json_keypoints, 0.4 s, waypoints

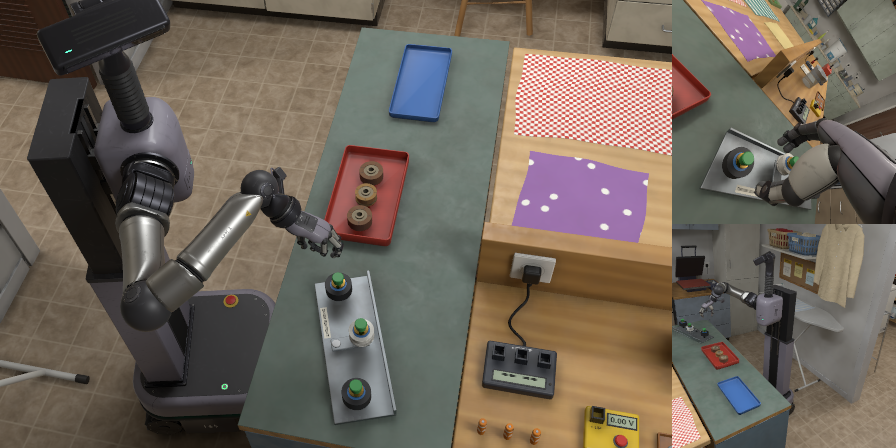R 420 -251 1084, 0 0 -100, 95 -30 0, 50, tips 12 8 104, 20 70 105, 6 71 105, -8 34 55. Base. Camera 528 -1163 2381, -5 60 -80, 100 -1 -7
{"arm": {"points": [419.9, -251.3, 1203.5, 386.3, -241.0, 1083.6, 453.2, -261.8, 1083.5], "thumb": [12.5, 7.8, 104.1], "index": [19.5, 70.3, 105.1], "middle": [5.6, 70.5, 105.3], "ring": [-8.1, 34.0, 55.1]}, "base": [0.0, 0.0, 0.000]}

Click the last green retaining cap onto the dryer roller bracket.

{"done": true}
